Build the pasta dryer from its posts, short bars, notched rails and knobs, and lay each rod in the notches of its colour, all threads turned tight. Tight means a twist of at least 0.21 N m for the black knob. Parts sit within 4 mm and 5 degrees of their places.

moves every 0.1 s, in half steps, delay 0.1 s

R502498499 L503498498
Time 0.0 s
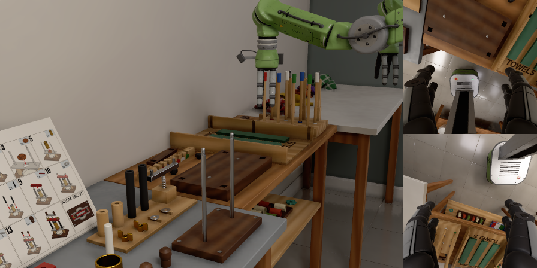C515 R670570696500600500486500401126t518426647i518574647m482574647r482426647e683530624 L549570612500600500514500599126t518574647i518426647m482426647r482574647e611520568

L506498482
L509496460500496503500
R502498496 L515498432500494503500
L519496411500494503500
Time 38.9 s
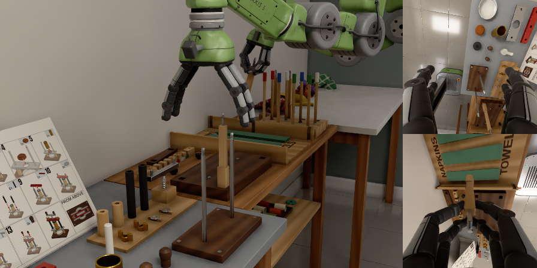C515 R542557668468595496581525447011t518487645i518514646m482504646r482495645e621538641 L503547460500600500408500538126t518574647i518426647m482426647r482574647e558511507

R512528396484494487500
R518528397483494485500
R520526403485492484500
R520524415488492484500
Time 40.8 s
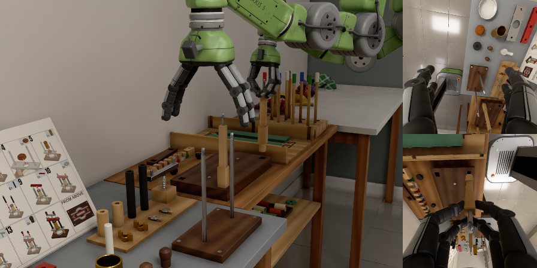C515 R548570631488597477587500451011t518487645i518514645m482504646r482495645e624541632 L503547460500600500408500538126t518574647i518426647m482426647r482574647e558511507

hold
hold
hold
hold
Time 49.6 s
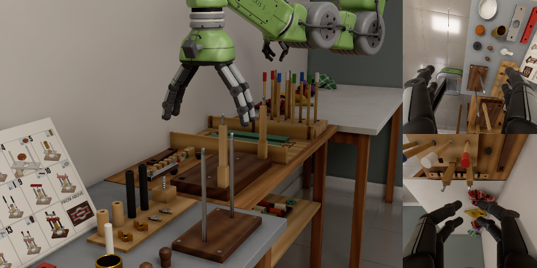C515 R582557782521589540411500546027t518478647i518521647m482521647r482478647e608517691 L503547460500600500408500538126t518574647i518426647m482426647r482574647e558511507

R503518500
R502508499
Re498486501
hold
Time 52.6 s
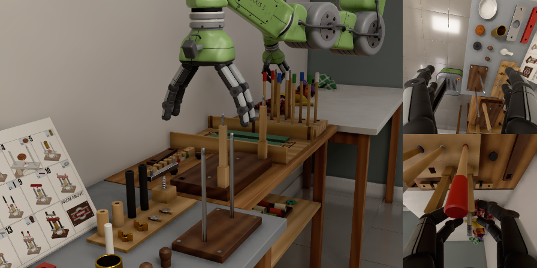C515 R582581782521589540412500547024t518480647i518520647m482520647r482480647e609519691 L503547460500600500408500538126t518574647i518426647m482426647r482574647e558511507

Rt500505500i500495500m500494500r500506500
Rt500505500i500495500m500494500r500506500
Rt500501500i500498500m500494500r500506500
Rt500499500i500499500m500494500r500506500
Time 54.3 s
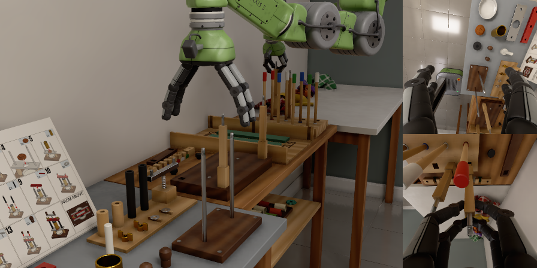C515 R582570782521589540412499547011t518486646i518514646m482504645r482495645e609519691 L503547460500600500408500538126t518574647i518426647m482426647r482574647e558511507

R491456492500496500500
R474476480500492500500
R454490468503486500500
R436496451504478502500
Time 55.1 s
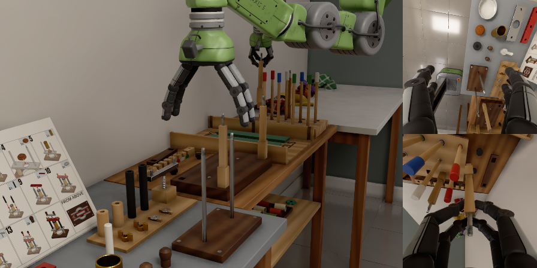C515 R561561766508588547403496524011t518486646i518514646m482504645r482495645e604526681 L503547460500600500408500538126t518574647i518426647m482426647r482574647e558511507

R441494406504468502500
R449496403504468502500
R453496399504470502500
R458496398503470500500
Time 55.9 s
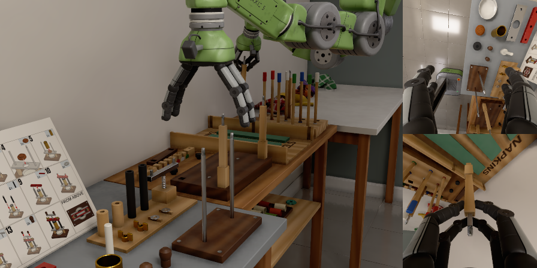C515 R539559723484584551402495479011t518486646i518514646m482504645r482495645e606542655 L503547460500600500408500538126t518574647i518426647m482426647r482574647e558511507

R466500396502472499500
R465502395502472499500
R465502395502472499500
R464504396502474499500
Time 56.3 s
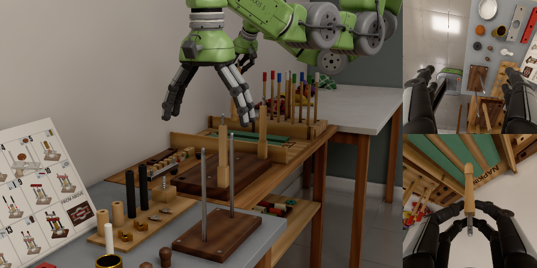C515 R531559701474583549409496459011t518486646i518514646m482504645r482495645e608546645 L503547460500600500408500538126t518574647i518426647m482426647r482574647e558511507

R462504397502474499500
R462506397500474497500
R462508397500476497500
R459508397500478497500
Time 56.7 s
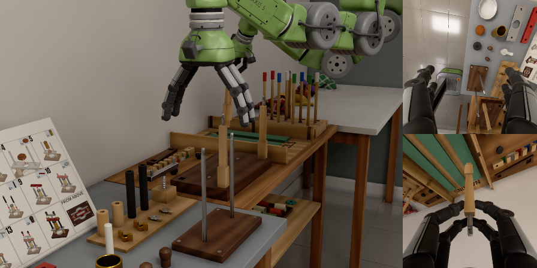C515 R522560679467583545418499442011t518486646i518514646m482504645r482495645e608547637 L503547460500600500408500538126t518574647i518426647m482426647r482574647e558511507

R458508398500478497500
R456506400499478498500
R456508400498480497500
R456506400498482497500
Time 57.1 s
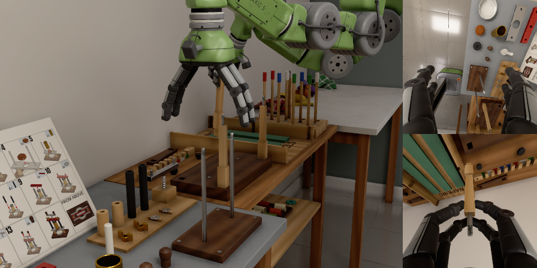C515 R512563657462584540428501431011t518486646i518514646m482504645r482495645e605546630 L503547460500600500408500538126t518574647i518426647m482426647r482574647e558511507

R456506400498482497500
R456504400498482497500
R455506398498484497500
R455504401496486498500
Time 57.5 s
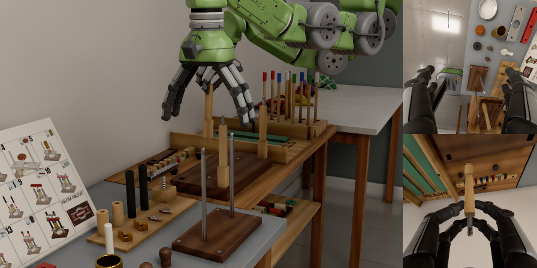C515 R502564635461585534437502422011t518486646i518514646m482504645r482495645e598542623 L503547460500600500408500538126t518574647i518426647m482426647r482574647e558511507

R455504401495486497500
R455502401495486497500
R455502401495488497500
R455502401493490498500
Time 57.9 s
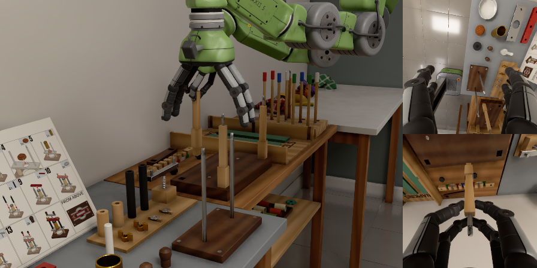C515 R491566613460587528445502416011t518486646i518514646m482504645r482495645e589535615 L503547460500600500408500538126t518574647i518426647m482426647r482574647e558511507

R457500404494490499500
R464498419494492499500
R474500439496494498500
R485506466
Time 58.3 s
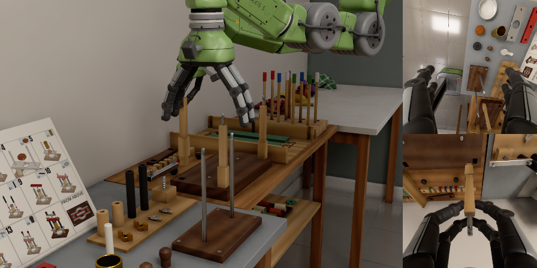C515 R482567594461589523450501413011t518486646i518514646m482504645r482495645e580523606 L503547460500600500408500538126t518574647i518426647m482426647r482574647e558511507

R496510485
R502508499
R501502502
R501498502498500501500
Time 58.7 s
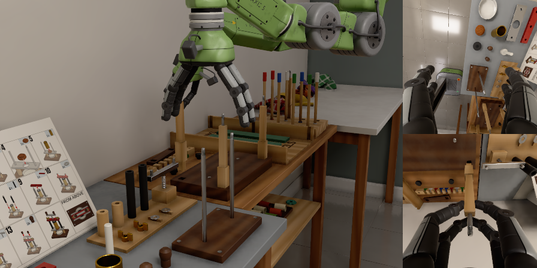C515 R480569591461589523451501413011t518486646i518514646m482504645r482495645e578519603 L503547460500600500408500538126t518574647i518426647m482426647r482574647e558511507

hold
hold
hold
hold
hold
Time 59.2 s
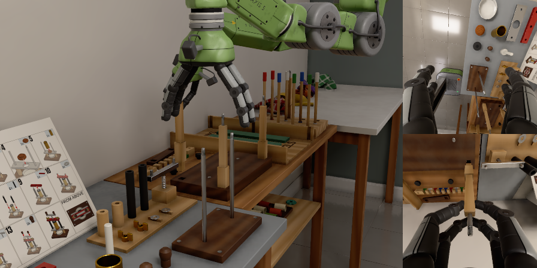C515 R480569590461589522451500413011t518486646i518514646m482504645r482495645e578519603 L503547460500600500408500538126t518574647i518426647m482426647r482574647e558511507

hold
R505496503
R507496505
hold
hold
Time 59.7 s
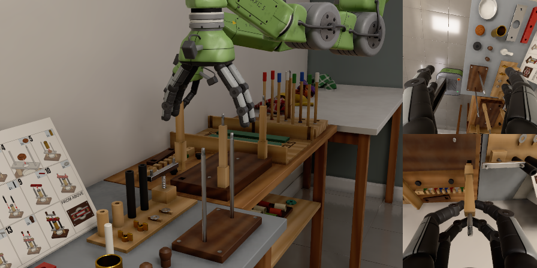C515 R480569591461589522451500413011t518486646i518514646m482504645r482495645e578520604 L503547460500600500408500538126t518574647i518426647m482426647r482574647e558511507

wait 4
R503508500
R504518499
R504524499
R504522499498498501500
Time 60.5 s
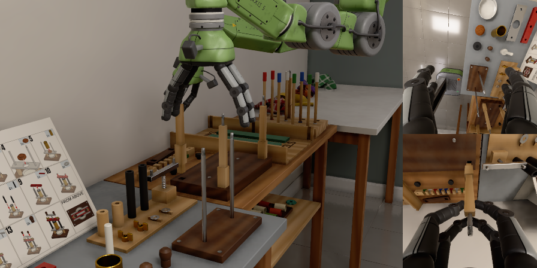C515 R480571591461589522451500413011t518486646i518514646m482504645r482495645e578520604 L503547460500600500408500538126t518574647i518426647m482426647r482574647e558511507

R504514499
R504506502
R504504502
R504506502
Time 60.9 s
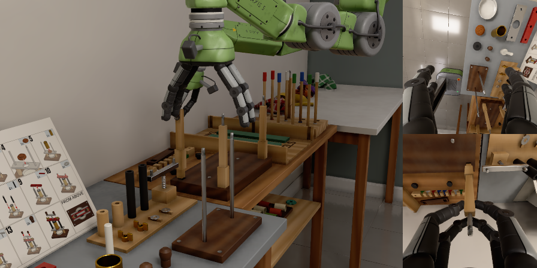C515 R480575591460589521451499413011t518486646i518514646m482504645r482495645e579521604 L503547460500600500408500538126t518574647i518426647m482426647r482574647e558511507

R503514500
R503522500
R506530501
R506530501
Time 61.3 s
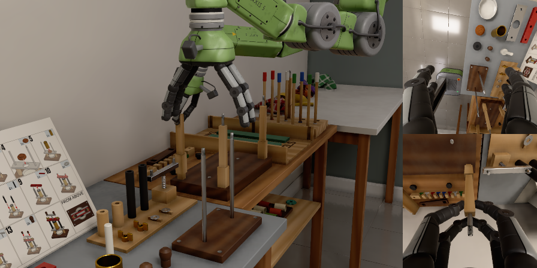C515 R480579591460589521451499413011t518486646i518514646m482504645r482495645e578521604 L503547460500600500408500538126t518574647i518426647m482426647r482574647e558511507

R504520502
hold
hold
R506498501
Rt500523488i500467481m500471481r500529481
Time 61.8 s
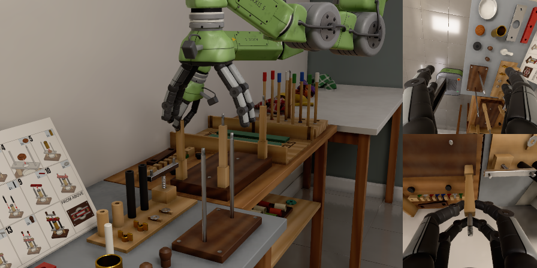C515 R481583591460589521451499413011t518486646i518514646m482504645r482495645e578521604 L503547460500600500408500538126t518574647i518426647m482426647r482574647e558511507

Rt500508497i500488495m500489495r500511495
Rt500499500i500500501m500501500r500499500
Rt500499500i500501500
Rt500499500i500501500m500501500r500499500
Rt500498499i500502499m500501499r500499499
Rt500494500i500505500m500507500r500493500
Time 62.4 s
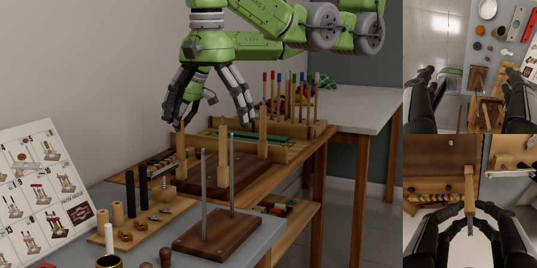C515 R481583590460589521451499413016t518484646i518516647m482507646r482492646e578522604 L503547460500600500408500538126t518574647i518426647m482426647r482574647e558511507

Rt500493500i500506500m500511501r500489501
Rt500496500i500503500m500511501r500489501
Rt500500501r500493501
Rt500502501m500504501
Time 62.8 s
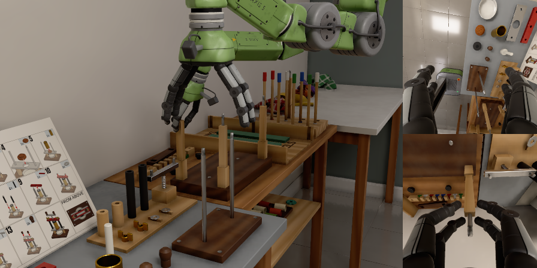C515 R481583591460589521451499413027t518477646i518521647m482517646r482482646e578522604 L503547460500600500408500538126t518574647i518426647m482426647r482574647e558511507

hold
Rt500501500r500499500
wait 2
R504474502
R504450502
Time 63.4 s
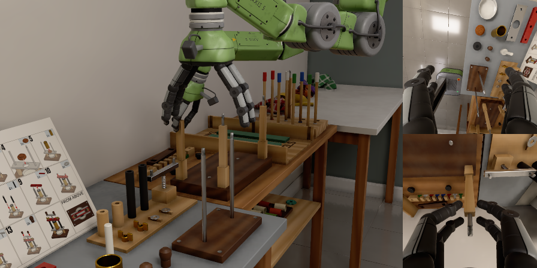C515 R481583591460589521451499413025t518480647i518521647m482520647r482480646e578522604 L503547460500600500408500538126t518574647i518426647m482426647r482574647e558511507

R504428502
R505420503
R512426516499502498500
R522442534
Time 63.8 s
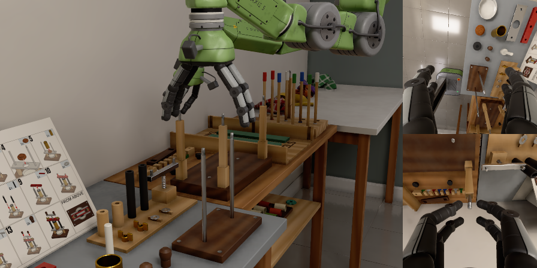C515 R481570591460589521452499412025t518480647i518521647m482520647r482480646e579521604 L503547460500600500408500538126t518574647i518426647m482426647r482574647e558511507

R537456560500504497500
R549466581
R555476592500506497500
R559482596500508497500
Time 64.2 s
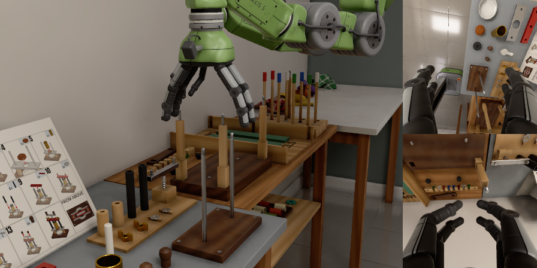C515 R487559602461590521450499413025t518480647i518521647m482520647r482480646e583526610 L503547460500600500408500538126t518574647i518426647m482426647r482574647e558511507

R559488596500516497500
R557492598499522496500m500501500r500499500
R557494598499526496500
R559494596498526497500
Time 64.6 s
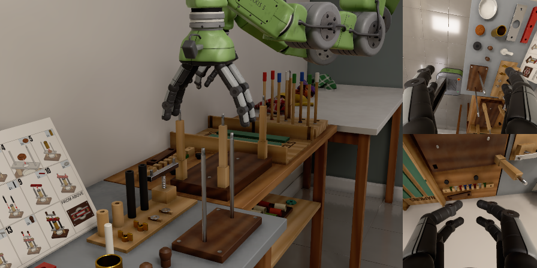C515 R499557622465591524442498419025t518480647i518521647m482520647r482480646e590534619 L503547460500600500408500538126t518574647i518426647m482426647r482574647e558511507

R559498596498526497500
R557498598499528496500
R560500598499530496500
R560502598498530497500
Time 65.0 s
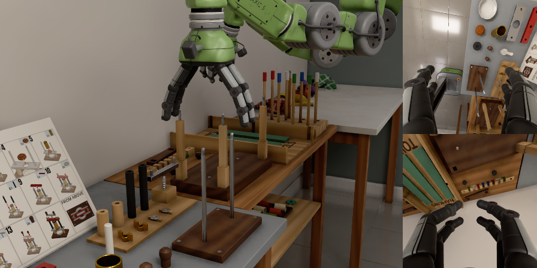C515 R511556641471592528428498431025t518480647i518521647m482521647r482479646e596537627 L503547460500600500408500538126t518574647i518426647m482426647r482574647e558511507

R560504598498528497500
R559504596498528497500t500499500
R560504595498530497500
R563506596498530497500
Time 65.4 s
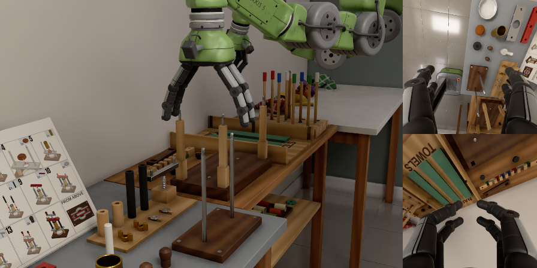C515 R523556662478593531415498447025t518479647i518521647m482521647r482479646e602539634 L503547460500600500408500538126t518574647i518426647m482426647r482574647e558511507

R563506596498530497500
R563504593498530497500
R563500593498530497500
R562494591499528498500
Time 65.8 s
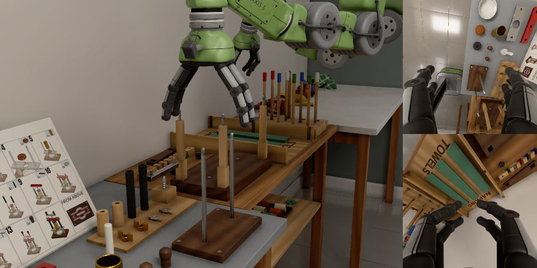C515 R536558681487594532406498467026t518479647i518521647m482521647r482479646e606540641 L503547460500600500408500538126t518574647i518426647m482426647r482574647e558511507

R560492592499528498500
R560492592499528498500i500501500
R562490594499528498500
R563490593497526500500
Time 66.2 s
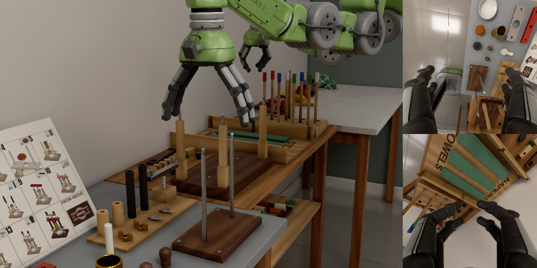C515 R549556701494595532401499487026t518479647i518521647m482521647r482479646e609538649 L503547460500600500408500538126t518574647i518426647m482426647r482574647e558511507

R562492594497526500500
R562494594497526500500
R560498592499524498500
R560498592499524498500
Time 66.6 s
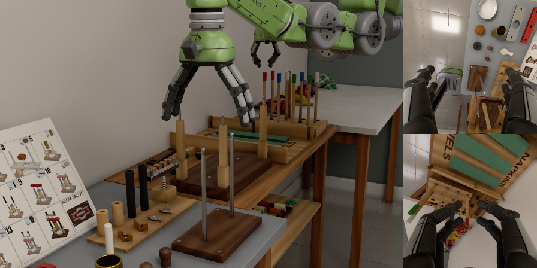C515 R562555721501595530400499507027t518479647i518522647m482521647r482479646e611536659 L503547460500600500408500538126t518574647i518426647m482426647r482574647e558511507

R560500592500524500500
R563500593498522501500
R563502593498522501500
R562502594498520501500m500501500r500499500
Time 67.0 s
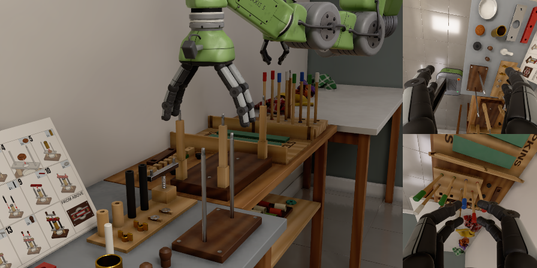C515 R574555740506596528403500524027t518479647i518522647m482521647r482479646e613533671 L503547460500600500408500538126t518574647i518426647m482426647r482574647e558511507

R562504594500520500500
R560504592500518500500
R558506586498516501500
R553504580498514501500
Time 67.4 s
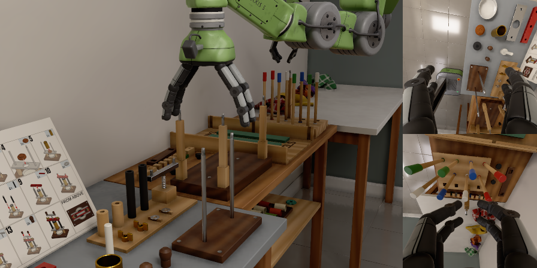C515 R587556760510596525407500538027t518479647i518522647m482522647r482478647e615528683 L503547460500600500408500538126t518574647i518426647m482426647r482574647e558511507

R544504565501512502500
R533504548501508502500
R517514525501504502500
R506522508
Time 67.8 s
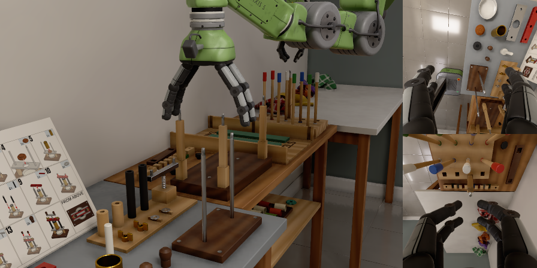C515 R597558774512597522411500546027t518479647i518522647m482522647r482478647e618521693 L503547460500600500408500538126t518574647i518426647m482426647r482574647e558511507

R502520499
hold
R500500497
hold
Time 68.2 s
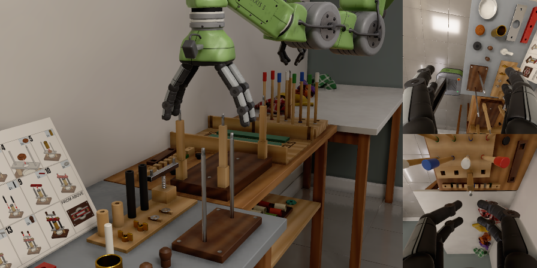C515 R597561776512597523411500546027t518479647i518522647m482522647r482478647e619522693 L503547460500600500408500538126t518574647i518426647m482426647r482574647e558511507

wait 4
R502500499
R500500497
R500500497
hold
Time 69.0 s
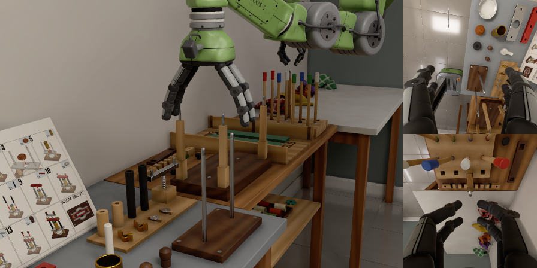C515 R597561775511597523411500546027t518479647i518522647m482522647r482478647e619522693 L503547460500600500408500538126t518574647i518426647m482426647r482574647e558511507

hold
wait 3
R500518497
R500538497502502499500
R500556497
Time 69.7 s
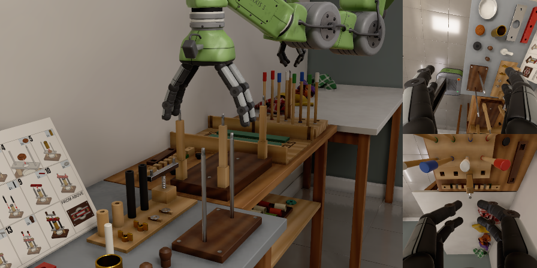C515 R597564775512597523411500546027t518479647i518522647m482522647r482478647e619522692 L503547460500600500408500538126t518574647i518426647m482426647r482574647e558511507

R499562498
R499558498
R502546499500500500500
R503536500
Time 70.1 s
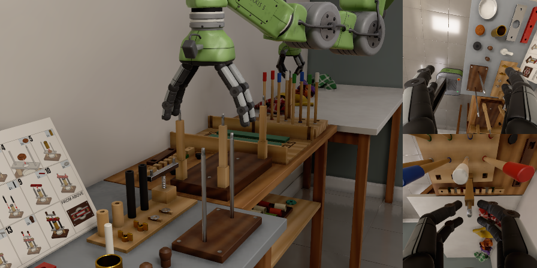C515 R596575775512597523412500547027t518479647i518522647m482522647r482478647e619526691 L503547460500600500408500538126t518574647i518426647m482426647r482574647e558511507

R503528500
R503516498
hold
hold
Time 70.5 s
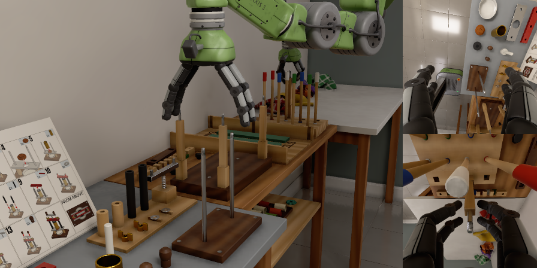C515 R596582775513597523412500547027t518479647i518522647m482522647r482478647e619527690 L503547460500600500408500538126t518574647i518426647m482426647r482574647e558511507

Rt500504500i500497500m500496500r500503500
Rt500506500i500495500m500494500r500505500
Rt500506500i500495500m500494500
Rt500506500i500495500m500494500r500505500
